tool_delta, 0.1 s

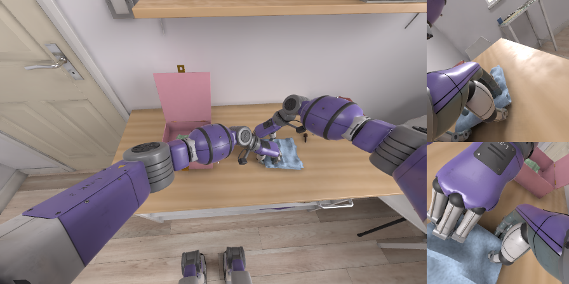R 237 550 377, 24 97 0, -97 24 1, 30, tips 15 24 124, 21 69 125, 4 69 125, -12 69 122. L 233 549 281, 24 97 0, -97 24 0, 30, tips 15 -24 124, 21 -69 125, 4 -69 125, -12 -69 122. Base. Head -5 55. Camera 1310, 0 82 57, 100 0 0

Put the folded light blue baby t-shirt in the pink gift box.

R500499502500500500492t500504500i500495500m500495500r500494500 L500499502500500500492t500496500i500505500m500505500r500505500 B500500500
